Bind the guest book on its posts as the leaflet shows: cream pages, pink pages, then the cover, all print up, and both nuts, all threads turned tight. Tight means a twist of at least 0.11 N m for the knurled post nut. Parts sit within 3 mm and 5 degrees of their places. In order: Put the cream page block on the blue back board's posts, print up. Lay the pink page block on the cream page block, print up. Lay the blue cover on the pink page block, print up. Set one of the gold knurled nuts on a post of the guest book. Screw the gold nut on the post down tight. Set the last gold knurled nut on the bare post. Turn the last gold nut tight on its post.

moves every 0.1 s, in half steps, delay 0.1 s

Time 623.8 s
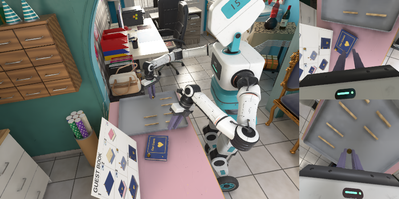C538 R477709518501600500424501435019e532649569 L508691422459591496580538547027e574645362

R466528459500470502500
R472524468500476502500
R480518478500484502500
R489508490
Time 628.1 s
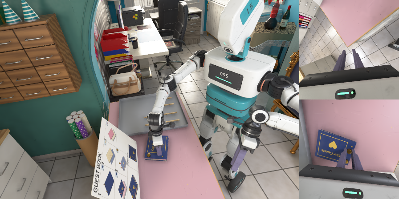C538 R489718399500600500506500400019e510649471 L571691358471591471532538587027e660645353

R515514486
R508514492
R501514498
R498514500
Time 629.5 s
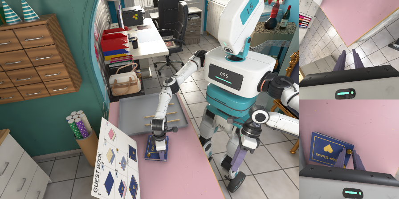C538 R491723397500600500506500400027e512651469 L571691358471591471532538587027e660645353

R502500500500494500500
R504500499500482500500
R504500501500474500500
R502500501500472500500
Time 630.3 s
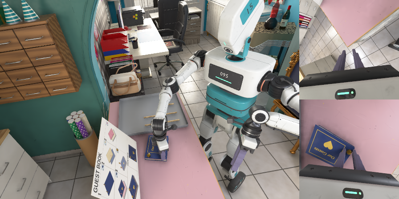C538 R491723397500600500527500404027e512651469 L571691358471591471532538587027e660645353

R500500500500500500485
hold
hold
hold
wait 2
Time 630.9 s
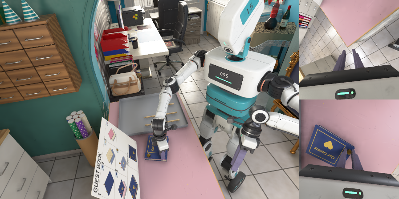C538 R491723397500600500527500404019e512651469 L571691358471591471532538587027e660645353

R500500500500522500493
R500500500500562500504
R500500500500590500500
R500500500500600500500
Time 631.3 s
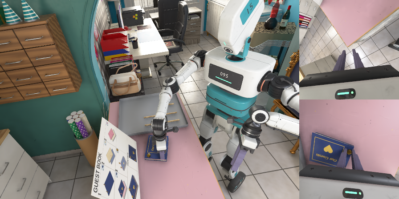C538 R491723397500600500488500401019e512651469 L571691358471591471532538587027e660645353

R500500500500602500500
R500500500500602500500
R500500500500602500500
R500500500500604500500
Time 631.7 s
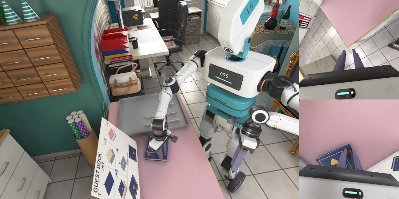C538 R491723397500600500429500430019e512652469 L571691358471591471532538587027e660645353

R500500500500604500500
R500500500500602500500
R500500500500602500500
R500500500500604500500e502510501
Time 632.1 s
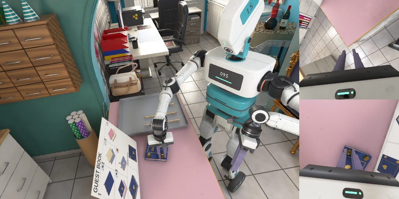C538 R491723397500600500400500499019e512652469 L571691358471591471532538587027e660645353

R500500498500604500500
R500500500500602500500
R500500500500602502500
R500500500500604500500
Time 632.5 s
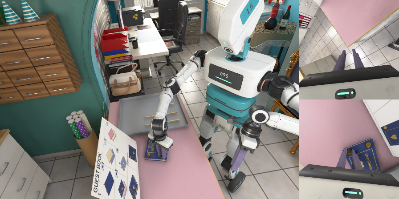C538 R491723397500600500435500576019e513654469 L571691357471591471532538587027e660645353

R500500500500604500500
R500500500500602500500
R500500500500602500500
R500500500500604500500
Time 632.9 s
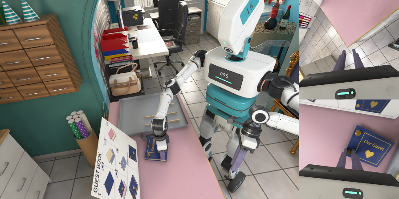C538 R491723397500600500497500600019e513654469 L571691357471591471532538587027e660645353

R500500502500604500500
R500500502500602500500
R500500500502602500500
R500500500502604500500
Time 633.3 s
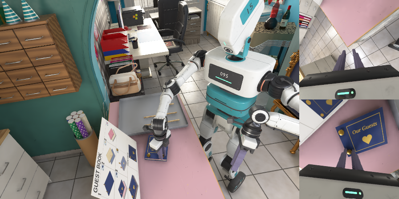C538 R491723397500600500575500566019e513655469 L571691358471591471532538587027e660645353

R500500500500602500500e506512499
R500500500500598500500
R500500500500576500500
R500500502500538500500
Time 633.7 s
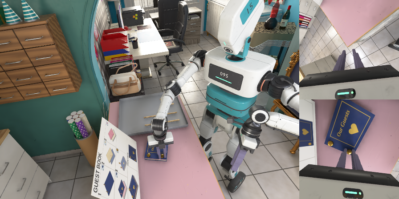C538 R491723397500600500600500508019e514657469 L571691358471591471532538587027e660645353

R500500502500510500510
R500500500500500500508
hold
hold
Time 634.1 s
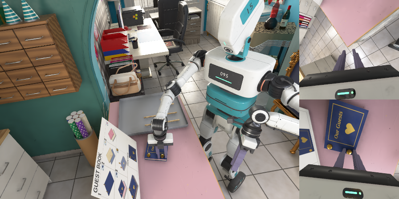C538 R491723397500600500600500499028e514657469 L571691358471591471532538587027e660645353

hold
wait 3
R500500500500460500500 L485506516498504500473
R500500500500418500500 L467512536497510503500
R498500500500402500500 L451518555495516503500
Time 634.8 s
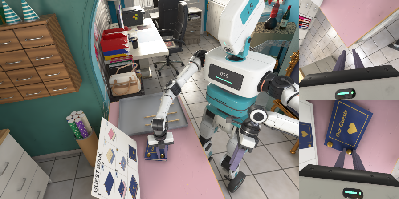C538 R491723397500600500598500520027e514657469 L569692360470591471534539586027e659646352

R500500500500400500500 L441522565493520506500
R500500500500400500500 L434524571491522506500
R500500500500400500500 L435524573491520506500
R500500500500400500500 L435522573491520506500
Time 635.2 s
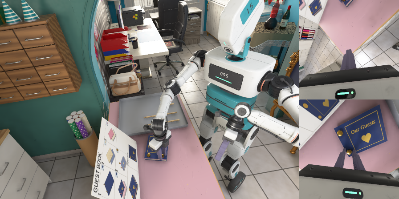C538 R491723397500600500558500581027e514656469 L556697374462588471545545577000e644652351

R500500500500400500500 L434522571491520506500
R500500500500400500500 L436522570491520506500
R500500500500400500500 L438522570491520506500
R500500500500400500500 L440522567491520506500
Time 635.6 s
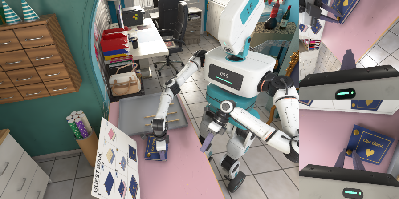C538 R491723397500600500487500599027e513654469 L542702390454584471553552567000e625658354

R500500500500400500500 L440520567489518507500e425514530
R500498500500402498500 L440520567489518507500
R500498500500402498500 L439520565489518507500
R500500500500400500500 L443520565489518507500
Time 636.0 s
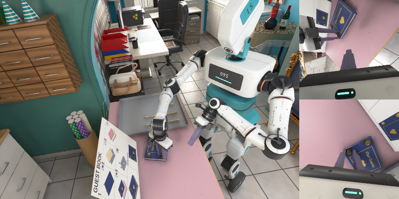C538 R491723397500600500423500564027e513653469 L529706405447580471559559555000e608662361

R502502500500400500500 L443520565489518507500
R500500500500400500500 L443520565489516505500
R500500500500400500500 L445518562489516505500e441494545
R500500500500400500500 L445518562489516505500e442480542
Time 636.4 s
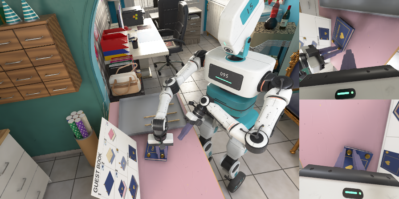C538 R491723397500600500400500494027e512652469 L517711419441575471563566541000e594665371

R500500500500400500500 L444518560489516507500e443470544
R500498500500400498500 L446524550491512504500e450472542
R498500500500400498500 L448528533493510504500
R498500500500400500500 L456528512
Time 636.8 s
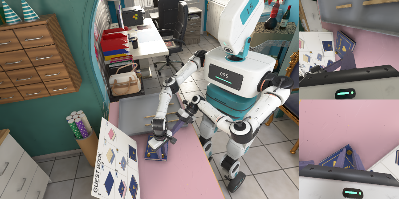C538 R491723397500600500431500427027e512652470 L505716430435570471564571529000e582660382

R500500500500400500500 L467528498
R502500500500400500500 L478524493e499500502
R500500500500404500500 L488518494500502500500e496490501
R500500500500424500500 L493512497e496488499
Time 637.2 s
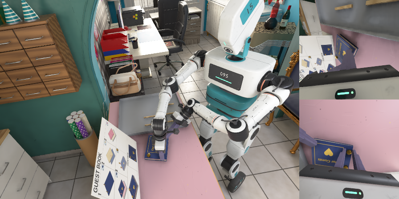C538 R491723397500600500500500400027e512651470 L498721430434570471564572528000e579661386

R500500500500450500500 L495512497e496490501
R502500500500474500500 Le498494500
hold
hold
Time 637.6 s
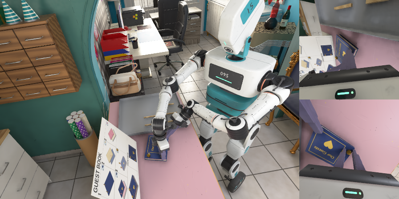C538 R492723397500600500532500405027e511650470 L497722430434569472564572527000e578658386

R498502499500502500486
hold
hold
R500500500
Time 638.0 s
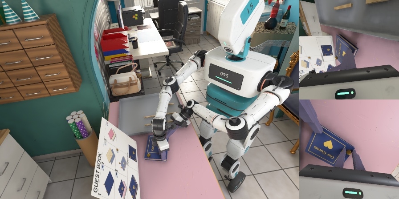C538 R491723397500600500531500405027e512650469 L497722430434569472564572527000e578658386

hold
hold
R500500500500506500500
R500500500500540500493
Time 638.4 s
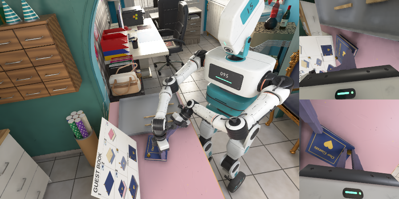C538 R491723397500600500529500404019e511651470 L497722430434569472564572527000e578658386

R500500500500578498504
R498500499500596498500
R498500500500602500500e502510500
R498500500500604500500
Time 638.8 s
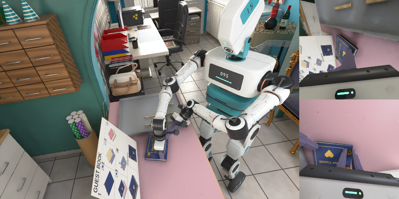C538 R492723397500600500474500403018e512651469 L497722430434569472564572527000e578658386

R498500500500604500500
R500500500500606500500
R500500500500606500500
R500500502500604500500
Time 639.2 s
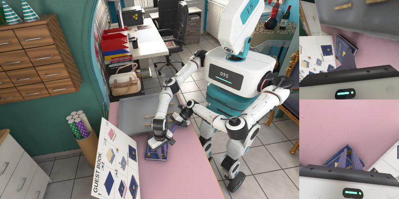C538 R491723397500600500413500451018e512652469 L497722430434569472564572527000e578658386

R500500502500604500500
R500500502500604500500
R500500502500604500500
R500500502500606498500
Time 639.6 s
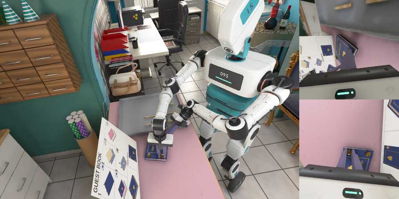C538 R491723397499600500407500536018e512653470 L497722430434569472564572527000e578658386

R500500502500606498500
R502500501502604500500
R502500501502604500500
R502500500500604498500
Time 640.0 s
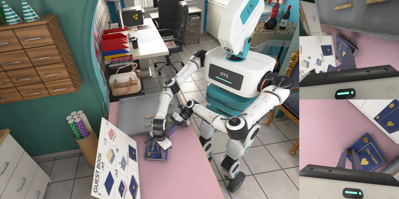C538 R491723397499600500451500587018e512654470 L497722430434569472564572527000e578658386

R502500500500604498500e504510499
R502500500500604500500
R502500500500604500500
R502500500500604498500
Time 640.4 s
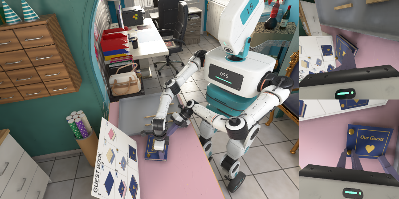C538 R491723397499600500536500593018e513655469 L497722430434569472564572527000e578658386

R502500500500606498500
R501500498500606500500
R501500498500604500500
R501500498500600500500
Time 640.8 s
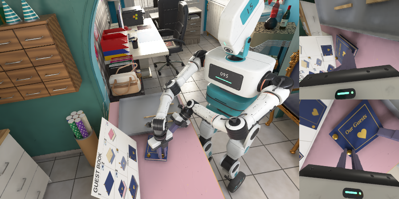C538 R491723398500600500588500548018e514656469 L497722430434569472564572527000e578658386

R501500498500592500500
R500500498498558500500
R500500498498520499510
R500500498500502498509
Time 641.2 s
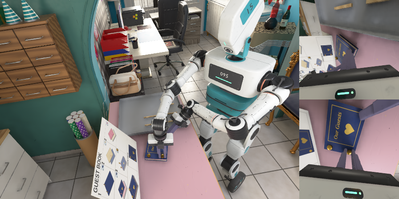C538 R492723398500600500600500496018e514657469 L497722430434569472564572527000e578658386

R500500498500500500500
hold
hold
hold
hold
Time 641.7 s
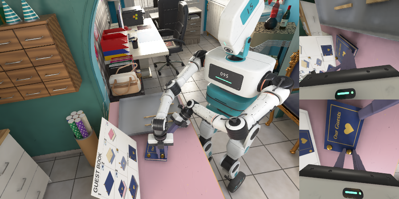C538 R492723397500600500600500496027e514657469 L497722430434569472564572527000e578658386

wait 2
R498500500500458500500
R498500500500418500500
R500500498500398500500
R500500498500392500500
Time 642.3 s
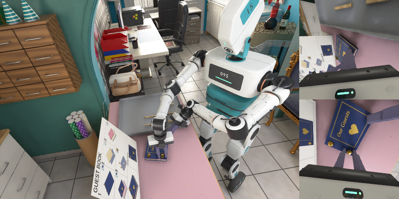C538 R491723398500600500597500526027e513656469 L497722430434569472564572527000e578658386

R500500498500390500500
R498500500500390500500
R500500500500390500500
R500502500500390500500
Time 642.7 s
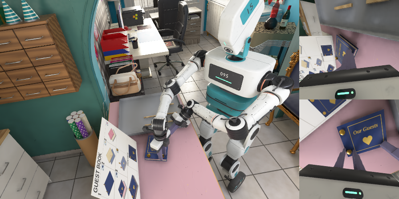C538 R491723397500600500537500593027e513654469 L497722430434569472564572527000e578658386

R500502498500390500500e502502500
R498500500500390500500
R500500500500390500500
R498502499500392500500
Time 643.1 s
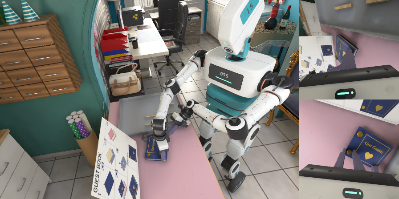C538 R492723397500600500467500594027e513654469 L497722430434569472564572527000e578658386

R498502500500392500500
R500500500500390500500
R498500500500390500500
R498500499500390500500
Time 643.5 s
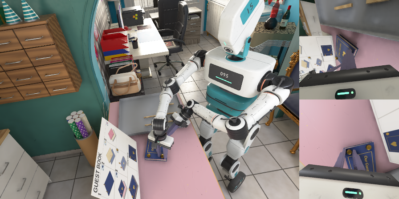C538 R492723397499600500405500530027e512653470 L497722430434569472564572527000e578658386

R498502500502390500500
R500502500502390500500
R500500500500390498500
R500500500500390498500
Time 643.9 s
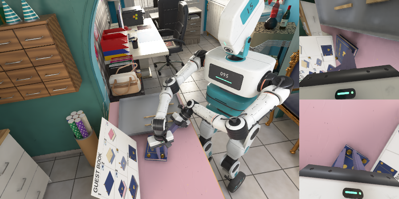C538 R492723397500600500413500450027e512652470 L497722430434569472564572527000e578658386

R500500500500390500500
R500500498500390500500
R498500500500390500500
R500502500500394500500
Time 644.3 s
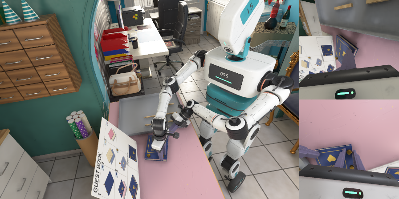C538 R491723397500600500468500405027e512651470 L497722430434569472564572527000e578658386

R500502500500418500500
R500500498500448500500
R500500500500474500500
hold
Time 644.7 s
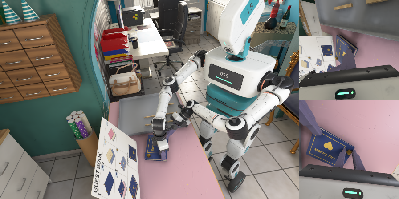C538 R491723397500600500529500404027e511650470 L497722430434569472564572527000e578658386

R498502500
R498502500502500500485
hold
R500500498
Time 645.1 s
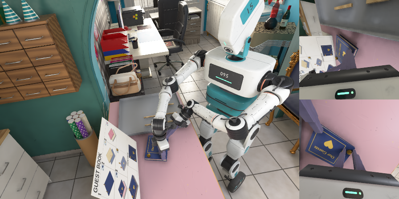C538 R491723397500600500533500405027e512650469 L497722430434569472564572527000e578658386

hold
hold
hold
R500500500498508500492
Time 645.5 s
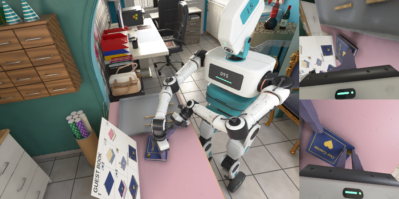C538 R492723397500600500533500405019e512650469 L497722430434569472564572527000e578658386

R500500500498542500500
R500500500500578500500e502510500
R500500500500596498500
R500500500500602498500
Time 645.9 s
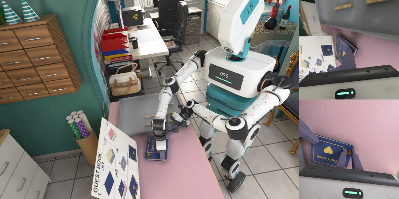C538 R492723397500600500493500400019e512651470 L497722430433569472564572527000e578658386

R500500500500604500500
R500500500500604500500
R500500500500604500500
R500500500500606500500
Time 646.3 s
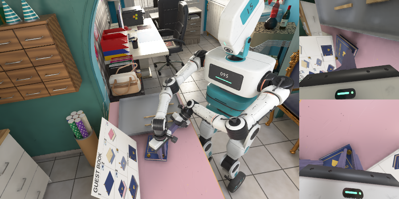C538 R491723397500600500425500434019e512652470 L497722430434569472564572527000e578658386

R500500500500606500500
R500500500500604500500
R500500500500604500500
R500500500500604500500
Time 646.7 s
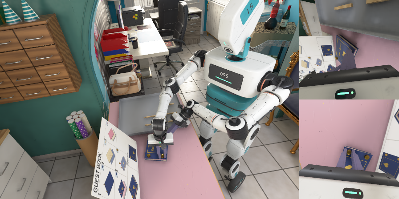C538 R491723397500600500400500506019e512653469 L497722430434569472564572527000e578658386

R500500500500604500500
R500500500500604500500
R500500500500606500500
R500500500500606500500
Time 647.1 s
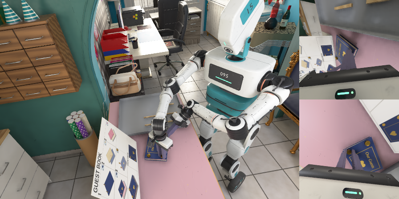C538 R491723397500600500434500575019e512653469 L497722430434569472564572527000e578658386

R500500500500604500500
R500500500500604500500e505512497
R500500500500604500500
R500500500500604500500
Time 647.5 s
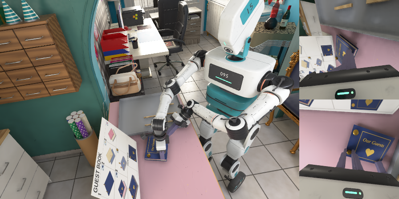C538 R491723397500600500507500600019e513655469 L497722430434569472564572527000e578658386

R500500500500604500500
R500500500500606500500
R500500500500606500500
R500500500500604500500
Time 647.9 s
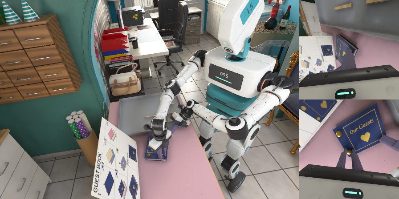C538 R491723397500600500576500565019e514656469 L497722430434569472564572527000e578658386

R500500498500602500500
R500500498500592500500
R500500498500556500500
R500500498500520500510
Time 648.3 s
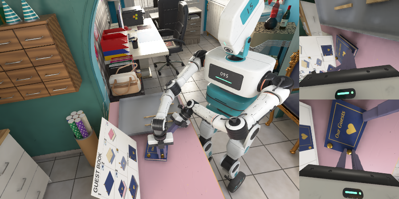C538 R491723397500600500600500501019e514657469 L497722430434569472564572527000e578658386

R500500498500504500508
hold
hold
R500500500
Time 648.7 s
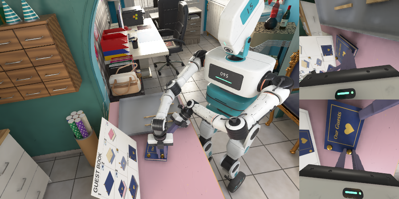C538 R492723397500600500600500497027e514656468 L497722430434569472564572527000e578658386

hold
hold
hold
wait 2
R498500500500458500500
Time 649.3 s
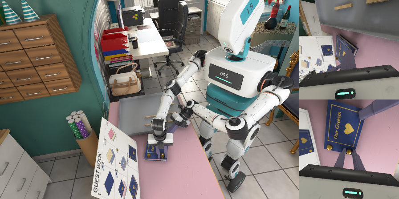C538 R492723397500600500600500497027e514657469 L497722430433569472564572527000e578658386

R498500500500418500500
R500500498500398500500
R500500498500394500500
R500500498500390500500
